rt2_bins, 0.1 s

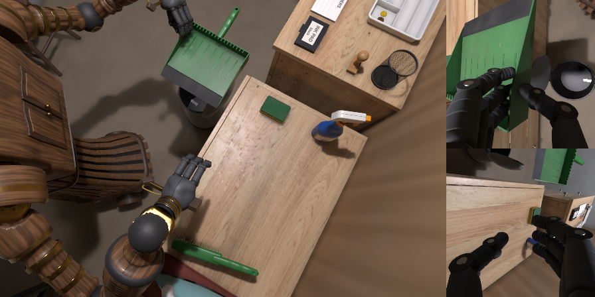R 519 -263 1023, 50 52 -70, 35 61 71, 32, tips 0 -26 145, 23 24 147, 0 24 147, -23 24 146. L 574 249 887, 9 -66 -75, -53 60 -60, 0, tips 0 8 143, 23 -15 146, 0 -8 146, -23 -2 145. Camera 567 -364 1740, 4 19 -98, 97 -26 -1

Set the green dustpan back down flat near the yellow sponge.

0 128 128 128 128 128 128 190 128 128 128 128 128 128 128 128 128 128 128 128 128 117 131 126 124 124 255 128 128 128 128 128 128 128 128 128 128 128 128
